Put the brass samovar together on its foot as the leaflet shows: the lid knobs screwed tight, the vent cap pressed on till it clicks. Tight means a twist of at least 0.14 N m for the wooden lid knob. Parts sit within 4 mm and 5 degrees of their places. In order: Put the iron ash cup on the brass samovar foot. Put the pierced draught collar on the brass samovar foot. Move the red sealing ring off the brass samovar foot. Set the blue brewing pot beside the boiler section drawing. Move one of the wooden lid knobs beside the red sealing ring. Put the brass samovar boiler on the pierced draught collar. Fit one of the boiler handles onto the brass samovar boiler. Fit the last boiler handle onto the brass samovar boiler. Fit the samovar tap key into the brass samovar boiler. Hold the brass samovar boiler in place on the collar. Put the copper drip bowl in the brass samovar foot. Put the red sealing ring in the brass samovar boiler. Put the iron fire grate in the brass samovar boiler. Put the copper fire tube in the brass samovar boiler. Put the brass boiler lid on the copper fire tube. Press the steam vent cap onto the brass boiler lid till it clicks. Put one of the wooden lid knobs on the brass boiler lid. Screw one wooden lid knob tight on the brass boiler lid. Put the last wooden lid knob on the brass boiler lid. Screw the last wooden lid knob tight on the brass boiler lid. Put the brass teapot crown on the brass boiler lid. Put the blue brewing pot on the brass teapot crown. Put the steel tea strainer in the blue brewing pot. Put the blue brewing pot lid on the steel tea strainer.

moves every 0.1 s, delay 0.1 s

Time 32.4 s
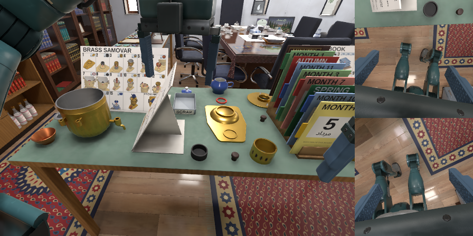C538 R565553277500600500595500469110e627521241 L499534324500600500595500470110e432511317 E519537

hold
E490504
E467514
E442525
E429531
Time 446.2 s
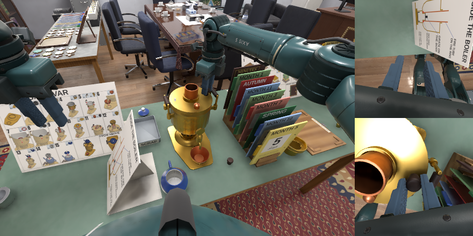C546 R526593374500600500562500578023e567537311 L435562304500600500600500501034e375526264 E500545

hold
hold
R500499500500496500500
R500499501500478500500
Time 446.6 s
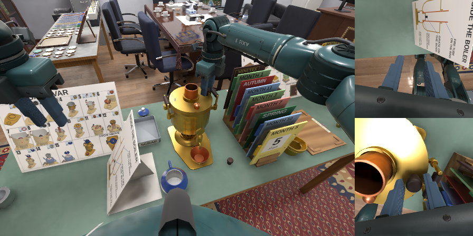C546 R526593374500600500563500578032e567537311 L435562304500600500600500501034e375526264 E500545

R500499501500458500500
R499500500500449500500
R499500499500448500500
R500500500500447500500
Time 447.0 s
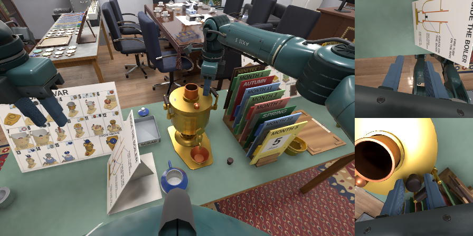C546 R526593374500600500507500600032e567537311 L435562304500600500600500501034e375526264 E500545

R501500500500447499500
R500500500500447499500
R499500500500447500500
R500500500500448500500
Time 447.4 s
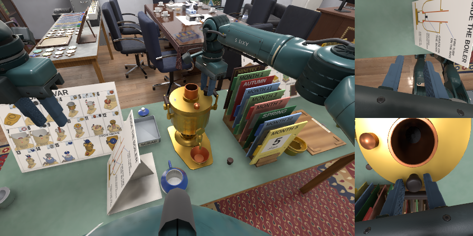C546 R526593374500600500443500582032e566537311 L435562304500600500600500501034e375526264 E500545

R501501500500448500500
R501501500500447500500
R500500500500447500500
R499500500500447500500
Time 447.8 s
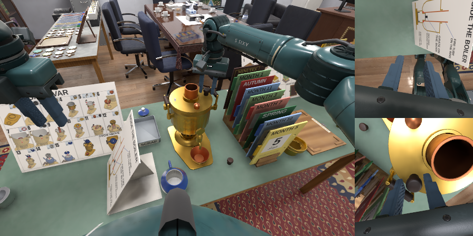C546 R527593374500600500402500518032e566538311 L435562304500600500600500501034e375526264 E500545

R499500500500448500500
R500500500500447500500
R500500500500447500500
R500500500500447500500
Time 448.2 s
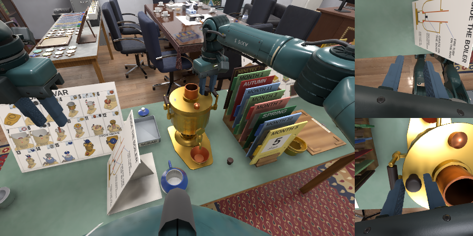C546 R526593374500600500417500444032e566538311 L435562304500600500600500501034e375526264 E500545

R500500500500447500500
R500500500500447500500
R500500500500448500500
R500500500500447500500
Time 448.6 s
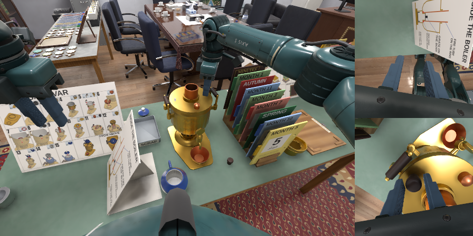C546 R526593374500600500481500402032e566538311 L435562304500600500600500501034e375526264 E500545

R500500500500447500500
R500500500500447500500
R500500500500448500500
R500500500500447500500
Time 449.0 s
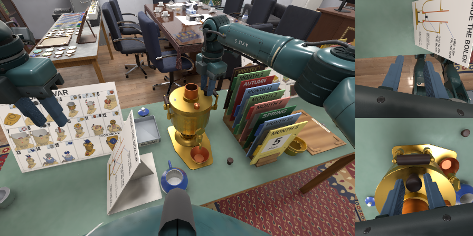C546 R526593374500600500555500417032e566538311 L435562304500600500600500501034e375526264 E500545

R500500500500451500500
R500500500500469500500
hold
hold
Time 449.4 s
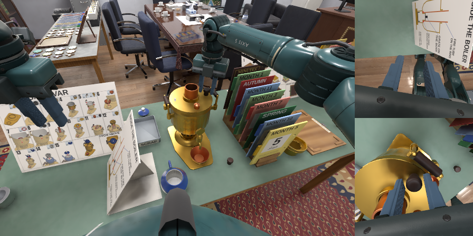C546 R526593374500600500595500469032e567538311 L435562304500600500600500501034e375526264 E500545

R500500500500500500468
hold
hold
hold
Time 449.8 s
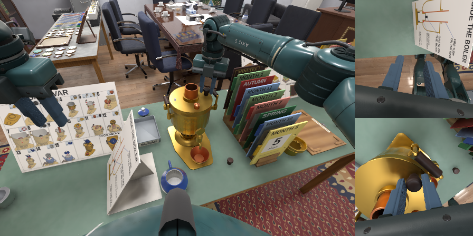C546 R526593374500600500595500469024e567538311 L435562304500600500600500501034e375526264 E500545

R500500500500504500500 L501500501500500500503
R500500500500522500500 L504502503501501500500
R500501500500541500500 L510504507503502499495
R500501500500550500500 L519508514505504499500
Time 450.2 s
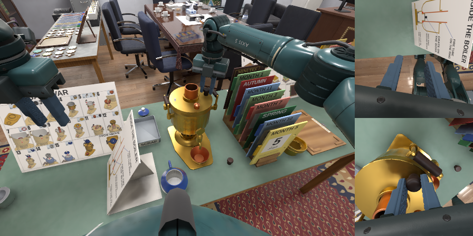C546 R526593374500600500590500456023e567538311 L436563304500600501600500501037e375526265 E500545

R500502500500552500500 L528512521507506498488
R501502501500553500500 L535515527509507497500
R501502500500553500500 L539515530510507497496
R501502500500553500500 L540515531511508497500e520498527
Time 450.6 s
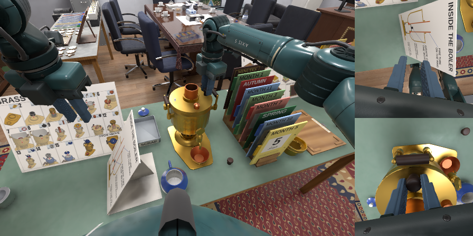C546 R526593374500600500536500407023e566538311 L446567313503599510600498493025e380526273 E500545

R501502500500553500500 L541516531511508497496
R500502500500553500500 L541516530511508497500
R500502500500553500500 L541516531511508497496
R500502500500553501500 L541515531511508497500
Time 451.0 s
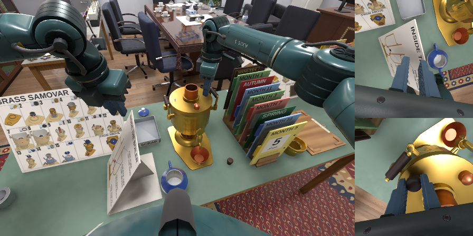C546 R526593374500600500451500413023e566538311 L465575328509596526598496480013e392527289 E500545

R500502500500553501500 L541515530511508497497
R500501500500553500500 L541515530512508497500
R500501500500553500500 L541515531512508496500
R500501500500553501500 L541515531511508496500
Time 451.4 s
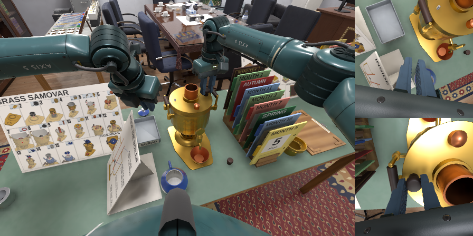C546 R526593374500600501407500463023e566538311 L480581339515591538595497469009e401530296 E500545

R500501500500553501500 L540515530511508497491e529509516
R500501500500552501500 L537514527510507498500
R500501500500553501500 L532512524509507498500
R500501500500553501500 L523508517507505498500
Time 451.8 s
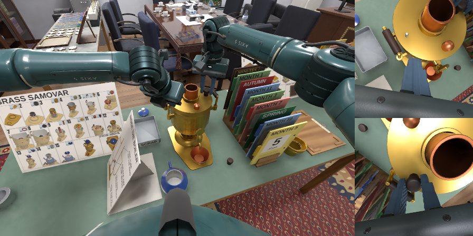C546 R526593374500600501408500539023e567538311 L497587352523584549591499459000e413535303 E500545

R500501500500553501500 L514505511505503498500
R500501500500553501500 L507502505
R499501500500553501500
R499501500500553500500
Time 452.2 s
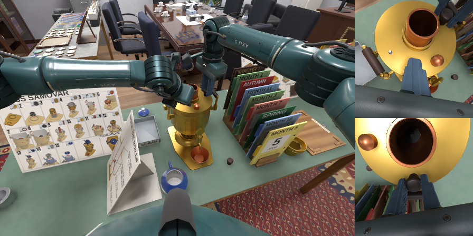C546 R527593374500600500462500593023e567538311 L504590357528580554589500454000e418538305 E500545

R499501500500553500500
R500501500500552500500
R500501501500549501500
R500501501500531501500
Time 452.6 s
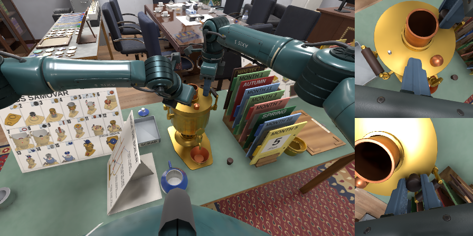C546 R526593374500600500538500593023e566538311 L504590357528579554589500454000e418538305 E500545

R500501501500512500500 L500500501
hold
hold
R500501500500499500514
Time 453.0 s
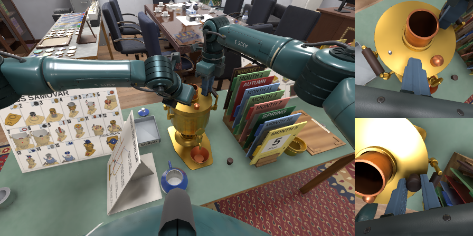C546 R526593374500600500562500578023e566538311 L504590357528579554589500454000e418538305 E500545

R500501500500499500509
hold
hold
R500499500501496500500
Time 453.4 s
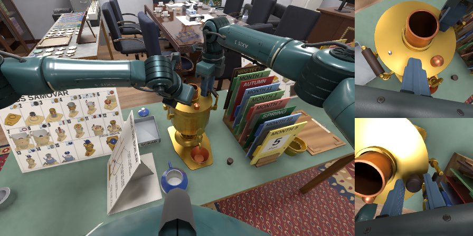C546 R526594374500600500562500578032e567539311 L504590357528579554589500454000e418538305 E500545

R500499500500478500500
R500499501500457500500
R499500500500447500500
R499500500500445500500
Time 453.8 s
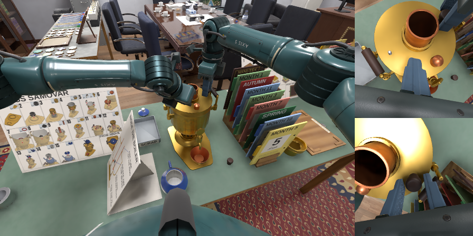C546 R526593374500600500534500594032e567538311 L504590357528579554589500454000e418538305 E500545

R500500500500445500500
R500500500500445500500
R500500500500445499500
R500500500501445499500
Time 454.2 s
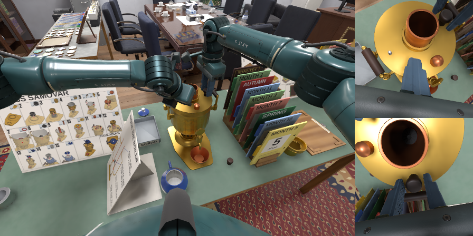C546 R526593374500600500455500589032e566539311 L504590357528579554589500454000e418538305 E500545

R500500500501445500500
R501500500500446500500
R500500500500446500500
R500500500500445500500
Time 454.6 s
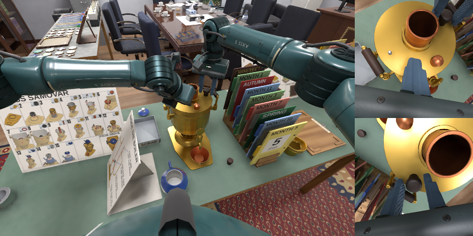C546 R526593374500600501404500530032e567539311 L504590357528579554589500454000e418538305 E500545

R500500500500445500500
R500500500500445499500
R500500500500445499500
R500500500500445500500
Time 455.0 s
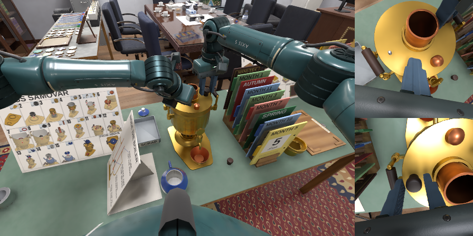C546 R526594374500600500418500442032e566539311 L504590357528579554589500454000e418538305 E500545

R500500500500445500500
R500500500500445500500
R500500500500445500500
R500500500500445500500
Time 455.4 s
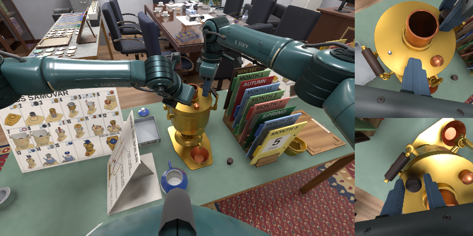C546 R526593374500600500476500403032e567539311 L504590357528579554589500454000e418538305 E500545

R500500500500445500500
R500500500500445500500
R500500500500445499500
R500500500500445499500
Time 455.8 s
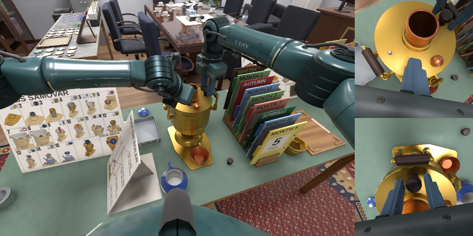C546 R526593374500600500554501416032e567539311 L504590357528579554589500454000e418538305 E500545

R500500500500445500500
R500500500500445500500
R500500500500445500500
R500500500500449500500
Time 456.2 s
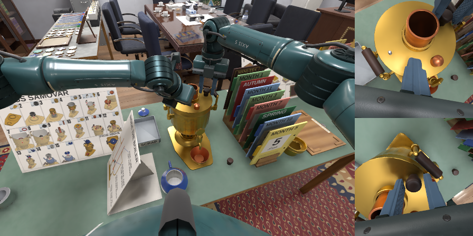C546 R526593374500600501598500481032e567539311 L504590357528579554589500454000e418538305 E500545

R500500500500468500500
R500500500500488500500
hold
R500500500500500500468
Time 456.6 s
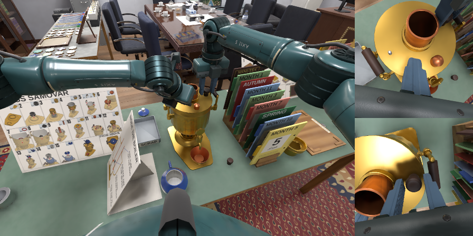C546 R526593374500600501595500530032e567539311 L504590357528579554589500454000e418538305 E500545

hold
hold
hold
R500500500500504500500
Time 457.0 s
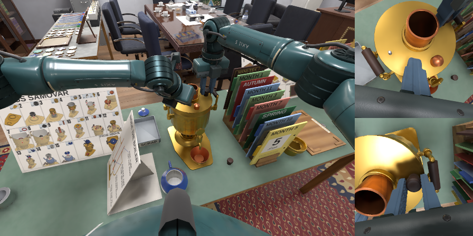C546 R526593374500600501595500530023e567539311 L504590357528579554589500454000e418538305 E500545

R500500500500522500500 L500502500
R500501500500541500500 L499504501
R500501500500550500500 L499507501
R500501500500552500500 L498508501
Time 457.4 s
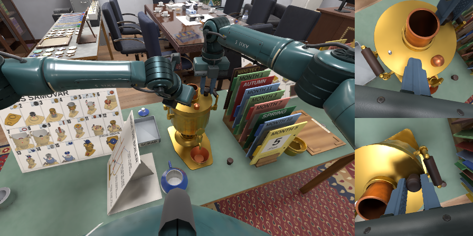C546 R526593374500600501600500499023e567539311 L504591358528579554589500454000e418538305 E500545

R500501500500552500500 L498509502
R500501500500552500500 L499508502
R500501500500552501500 L499507502
R500501500500552501500 L499506501
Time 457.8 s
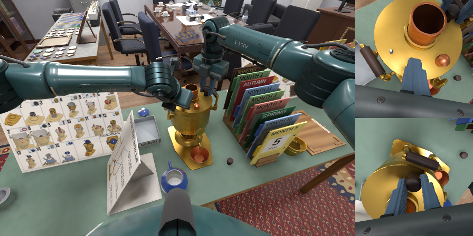C546 R526594374500600501571500430023e567539311 L503594358528579554589500454000e418540305 E500545

R500501500500553501500
R500501501500553500500
R500501501500552500500
R500501501500552501500
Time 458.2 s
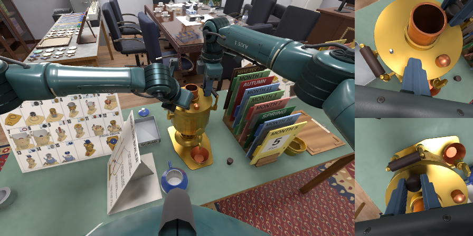C545 R526594375500600500502500400023e566539311 L503594358528579554589500454000e418540305 E500545

R500501501500552501500
R500501500500553500500
R500501500500552500500
R500501500500552501500
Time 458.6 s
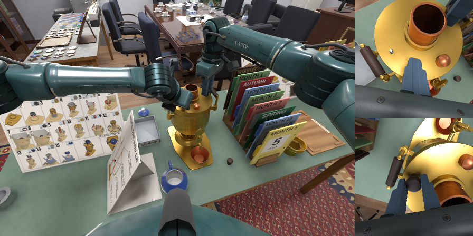C545 R526594375500600501432501427023e567539311 L503594359529579554589500454000e418540305 E500545

R500501501500553501500
R500501500499553500500 L499507501499500501500
R499501500499552501500e499497500
R499501500500549501500
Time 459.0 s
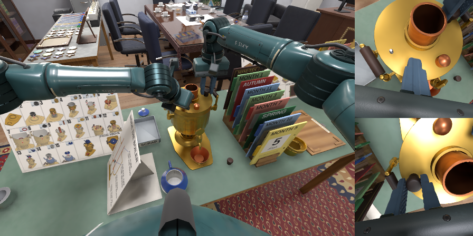C545 R527594375500600501400500505023e567539311 L503594359529579554589500454000e418540305 E500545

R499501500500531501500
hold
hold
hold
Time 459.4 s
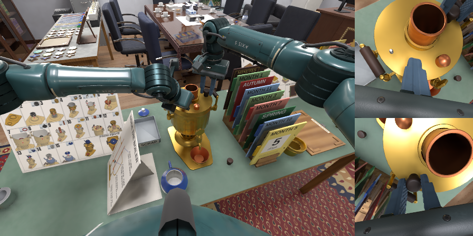C545 R527594375500600501409500541023e567539311 L503594359528579554589500453000e418540305 E500545

R499501501499522501504
R499501501499544501500
R499501501500553501500
R499501501500554500500
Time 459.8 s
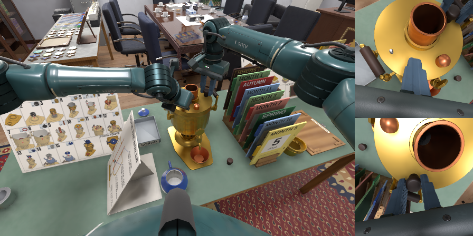C545 R527594375500600500426500567023e566539311 L503594359528579554589500454000e418540306 E500545

R499501501500555500500
R500501501500551500500
R501501501500533500504
R501501501500513500500
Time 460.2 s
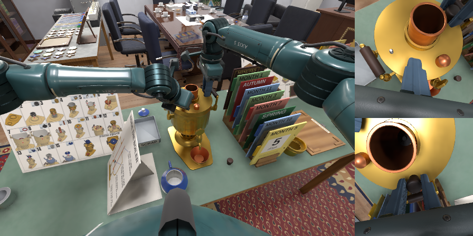C545 R526594374500600501494499600024e566539311 L503594359529579554589500453000e418540305 E500545

hold
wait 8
R501501502500500500500
R500501502500499500500 L500507500
hold
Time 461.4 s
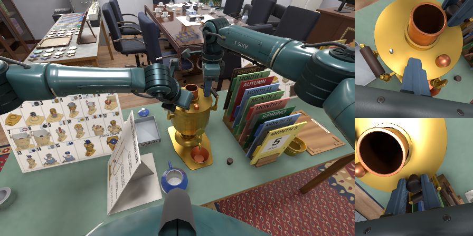C545 R526594375500600500505500600023e567539311 L503594359529579554589500453000e418540306 E500545

R500501503500498500500
L501507499
hold
L501506499
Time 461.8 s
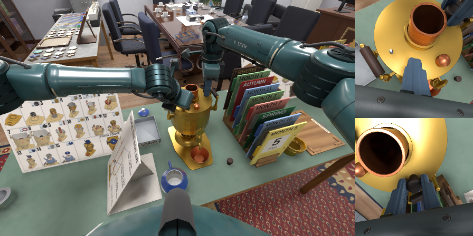C545 R526594375500600500503500600023e566539311 L503594359528579555589500454000e418540306 E500545

L500503499
L500499499
R501501501 L500492500
R502501500 L500485501
L499486501
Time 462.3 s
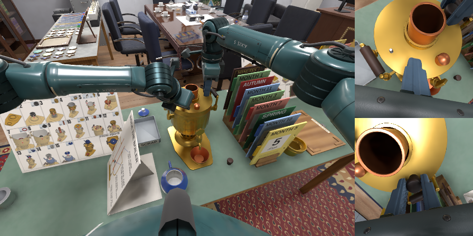C546 R526594375500600500502500600023e566539311 L503593358528580554589500454000e418539305 E500545

L499490501
L500495501
hold
hold
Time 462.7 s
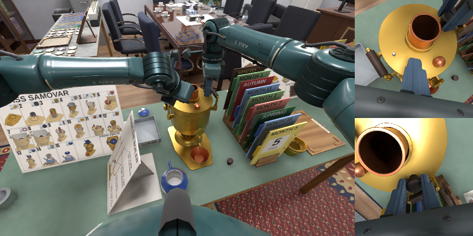C546 R527594375500600500503500600023e567539311 L503589358528580554589500454000e418537305 E500545

L500500500
hold
hold
hold
L500501500
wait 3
R500501500500500500514
R500501500500500500509
hold
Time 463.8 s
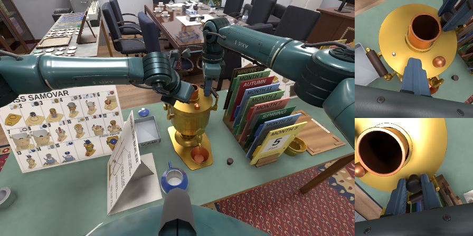C546 R527594375500600500503500600025e567539311 L503589358528580554589500454000e418537305 E500545

R500500501
R500500500500490500500
R500499500500471500500
R500499500500458500500
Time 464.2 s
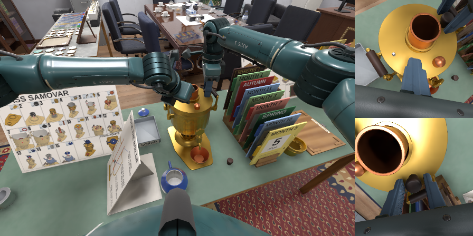C546 R527594375500600500497500600032e566539311 L503589358528580554589500454000e418537305 E500545

R500499500500454500500
R499499500500454500500
R500499500500453500500
R500499500500453500500
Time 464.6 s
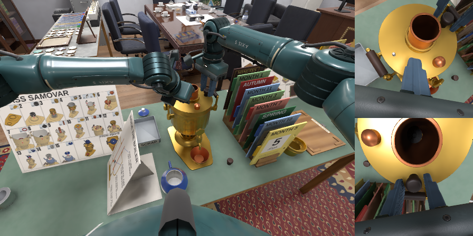C546 R527594375500600500438500578032e566539311 L503589358528580554589500454000e418537305 E500545

R500499500501453500500
R500499500501453500500
R500499500500453499500
R500499500500464499500
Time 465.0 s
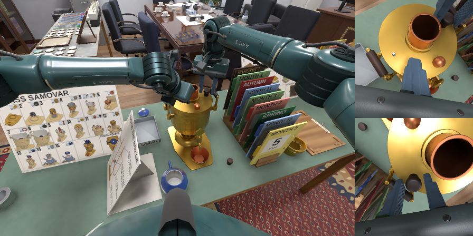C546 R527594375499600501402499520032e567539311 L503589358528580554589500454000e418537305 E500545

R500500500500482500500 L499500500
hold
hold
hold
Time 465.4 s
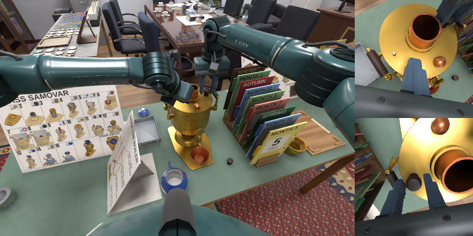C546 R527593375500600500401500487032e567539311 L503589358528580554589500454000e417537305 E500545

hold
hold
R499499500
hold
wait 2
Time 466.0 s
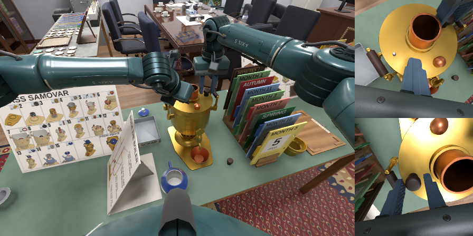C546 R526593375500600500401500487032e566538311 L503589358528580554589500454000e417537305 E500545

R500494499 L500495500
R500486499500499500500 L500491497499501500514
R503480495500494500500 L501497484496503503508
R505479490500489500500 L502509470493505506512
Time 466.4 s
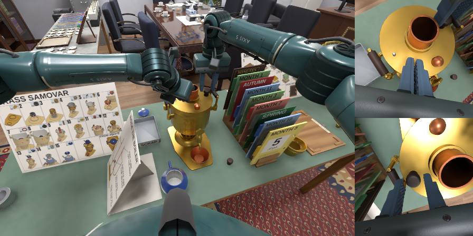C546 R527589374500600500401500486032e567537311 L503586357528580553588500453007e417536305 E500545

R507483487500484500500 L503518459490507508500
R508491486500482500500 L503521455489508510517
R508495485500481500500 L502523453488509510500
R508495485499481500500 L502523453488509510508
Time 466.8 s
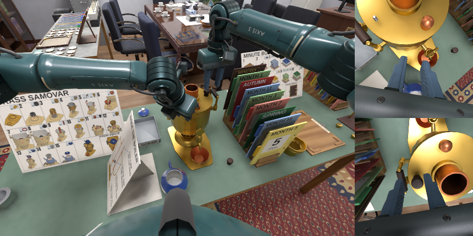C546 R530583368500600501409500459032e577534309 L504595337522591535581503442024e420536306 E500545

R508495485499481500500 L502523453488508510500
R509496485500481500500 L503523453488508510508
R509496485500481500500 L502522452488508510500
R508495485499481500500 L502521453488508509507
